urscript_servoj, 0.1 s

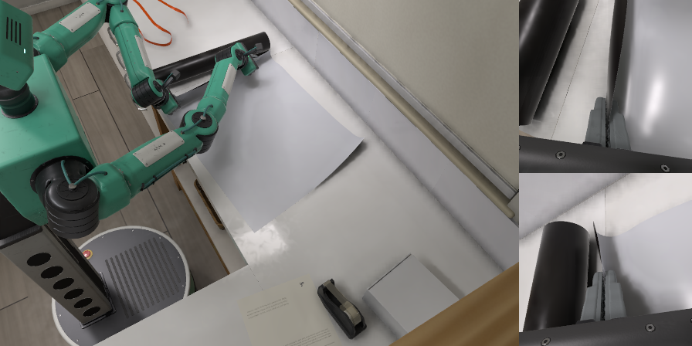R joints 72 -20 -82 33 -143 36 75, 808 275 37, 70 41 -59, 12 -88 -47, 2. L joints 85 41 -109 135 -137 106 98, 466 223 35, 51 40 -76, 13 -91 -39, 2. Torso joints 660. Camera 200 -874 1134, 27 51 -82, 87 -49 -1
servoj([1.2610, -0.3540, -1.4235, 0.5681, -2.4939, 0.6273, 1.3166]) # right
rq_move(251) # right
servoj([1.4822, 0.7074, -1.9105, 2.3599, -2.3968, 1.8583, 1.7055]) # left
rq_move(251) # left
set_torso([0.660])

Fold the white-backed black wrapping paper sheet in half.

servoj([1.2821, -0.3207, -1.3358, 0.6733, -2.5739, 0.7729, 1.2924]) # right
rq_move(254) # right
servoj([1.5928, 0.7459, -1.9057, 2.4152, -2.3137, 1.8022, 1.7097]) # left
rq_move(255) # left
set_torso([0.664])
